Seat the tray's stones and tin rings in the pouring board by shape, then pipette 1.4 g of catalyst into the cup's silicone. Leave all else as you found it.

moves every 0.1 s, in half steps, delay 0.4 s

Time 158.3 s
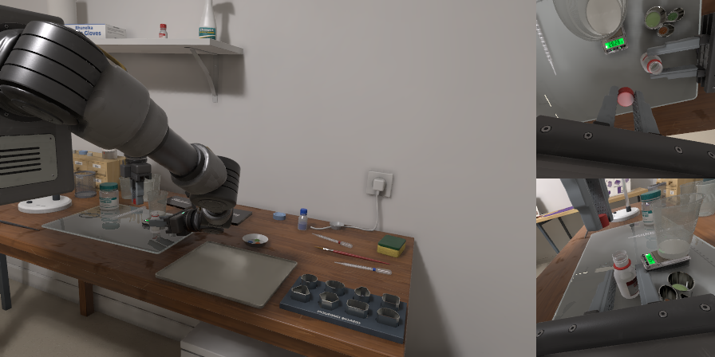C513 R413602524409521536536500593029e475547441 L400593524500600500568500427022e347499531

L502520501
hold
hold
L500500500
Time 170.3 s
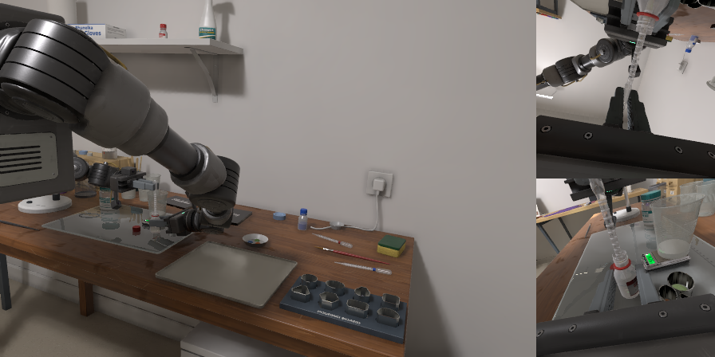C513 R413602524409521536536500593029e474547441 L416573523593502463537500593008e302532525

L502500501500500500509
hold
L500500500500500500509
hold
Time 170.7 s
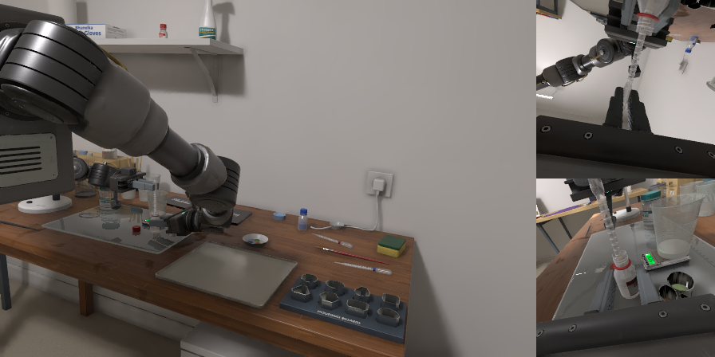C513 R413602524409520536536500593029e474547441 L416573523593502463537500593008e302531526

hold
hold
L499500502500500500509
L499500502500500500509
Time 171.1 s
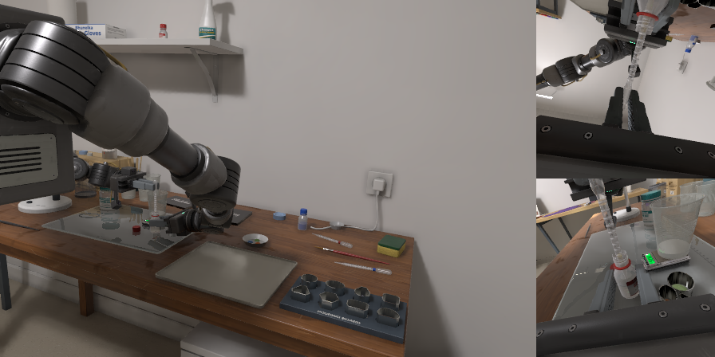C513 R413602524409521536536500593029e474547441 L416573523593502463537500593009e302531526

L500500500500500500509
L502500501500500500509
L502500501500500500509
L500500500500500500509
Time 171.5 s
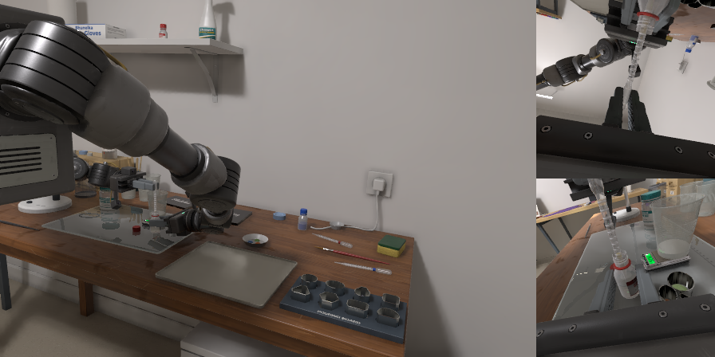C513 R413602524409521536536500593029e474547441 L416573523593502463537500593009e302531526

L500500500500500500509
L500500500500500500509
L500500500500500500509
L500500500500500500509
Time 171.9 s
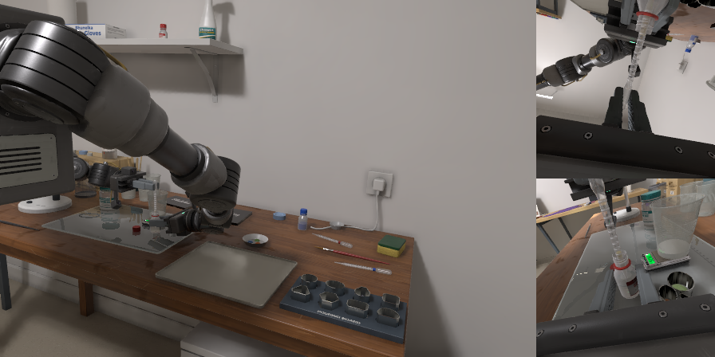C513 R413602524409521536536500593029e474547441 L416573523593502463537500593009e302531526

L500502500500500500509
L500502500500500500509
L500500500500500500509
L502500501500500500509
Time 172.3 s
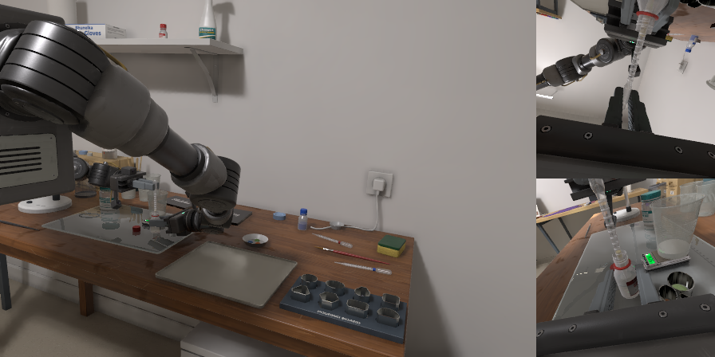C513 R413602524409521536536500593029e474547441 L416573523593502463537500593009e302531526

L502500501500500500509
L500500500500500500509
L500500500500500500509
L500500500500500500509
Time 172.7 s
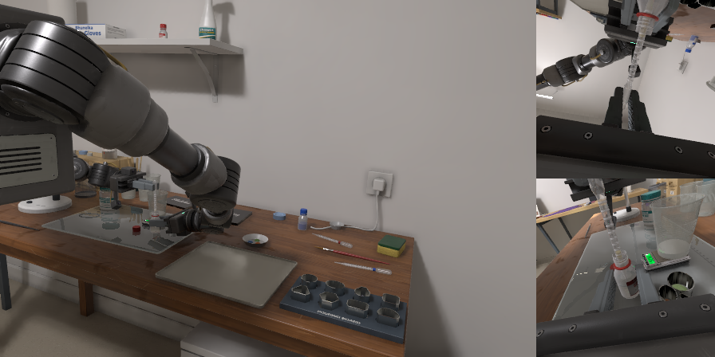C513 R413602524409521536536500593029e474547441 L416573523593502463537500593009e302531526

L500500500500500500509
L500500500500500500509
L500500500500500500509
L500500500500500500509
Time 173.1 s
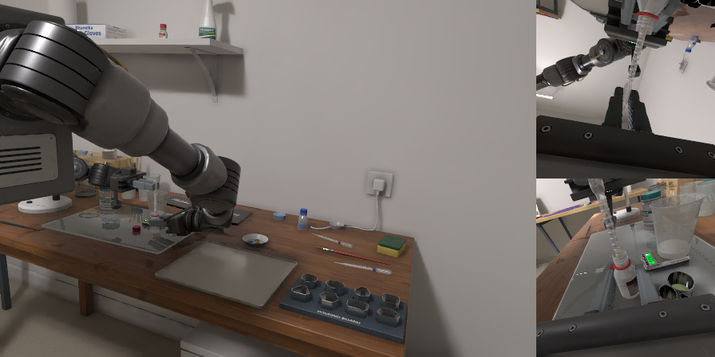C513 R413602524409521536536500593029e474547441 L416573523593502463537500593010e302531526

L500500500500500500509
L500500500499500502509
L500500500499500502509
L502500501500500500509
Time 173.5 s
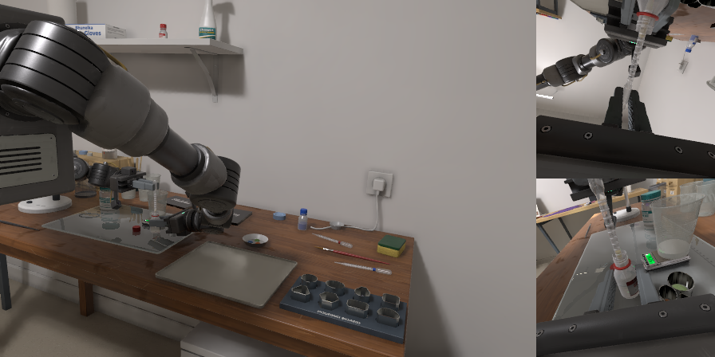C513 R413602524409521536536500593029e474547441 L416573523593502463537500593010e302531526

L500500500500500500509
L500500500500500500509
L500500500500500500509
L500502500500500500509
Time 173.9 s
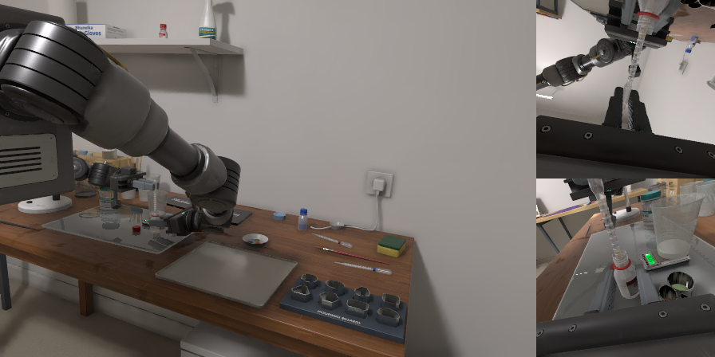C513 R413602524409520536536500593029e474547441 L416573523593503463537500593010e302531526

L500502500500500500509
L500500500500500500509
L499500502500500500509
L502500501500500500509
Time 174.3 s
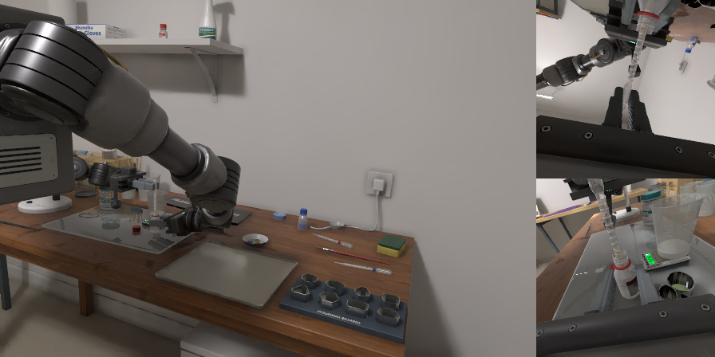C513 R413602524409521536536500593029e474547441 L416573523593503463537500593010e302531526

L502500501500500500509
L500500500500500500509
L500500500500500500509
L500500500500500500509
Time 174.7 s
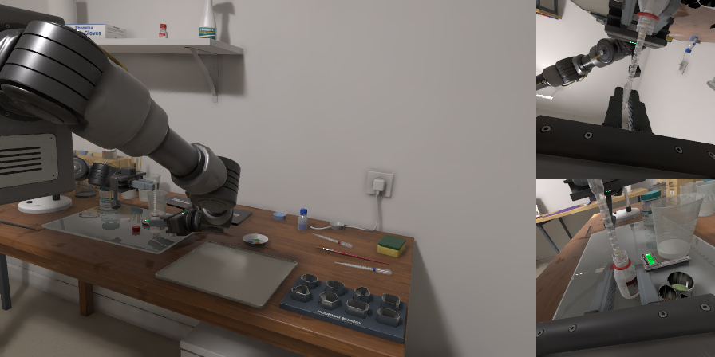C513 R413602524409520536536500593029e474547441 L416573523593503463537500593010e302531526

L500500500500500500509
L500500500500500500509
L500500500500500500509
L500500500500500500509
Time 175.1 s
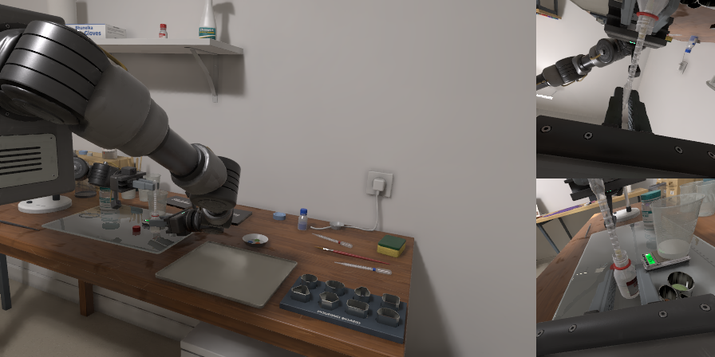C513 R413602524409521536536500593029e474547441 L416573523593503463537500593010e302531526

L500500500500500500509
L500500500500500500509
L500500500500500500509
L502500501500500500509
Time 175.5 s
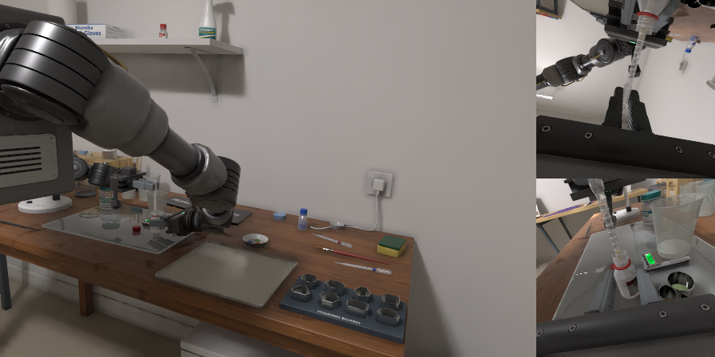C513 R413602524409521536536500593029e474547441 L416573523593503463537500593010e302531526

L502500501500500500509
L500500500500500500509
L500500500500500500509
L499500502500500500509
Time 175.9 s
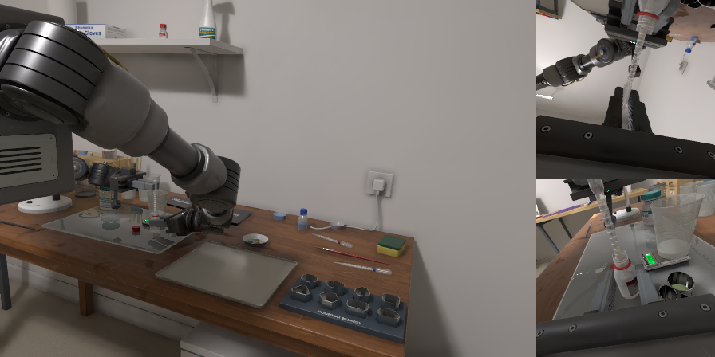C513 R413602524409520536536500593029e474547441 L416573523593503463537500593010e302531526

L500500500500500500509
L500502500500500500509
L500502500500500500509
L500500500500500500509
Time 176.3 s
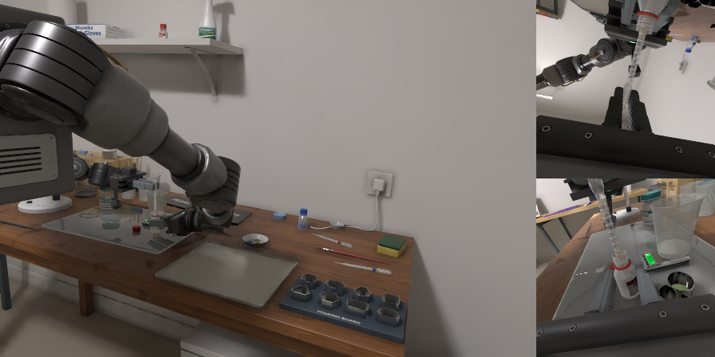C513 R413602524409520536536500593029e474547441 L416573523593503463537500593010e302531526

L500496500
L500478500
L500456500
L502430501
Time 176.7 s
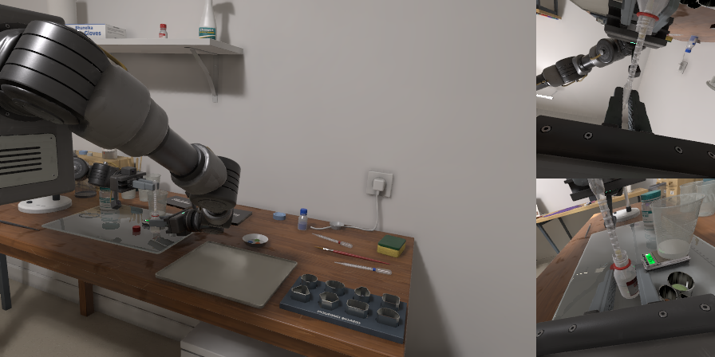C513 R413602524409520536536500593029e474547441 L416574523593503463537500593010e302531526

L501416503
L499410506
L496414514
L490436539
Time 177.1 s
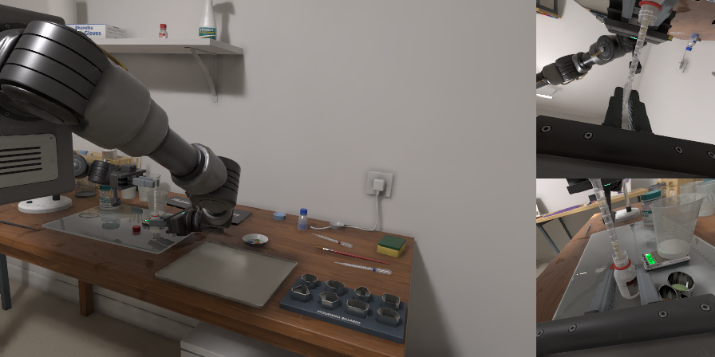C513 R413602524409520536536500593029e474547441 L416568523593503464536500593010e300527527

L484462565
L479484583
L477496587
L478508585
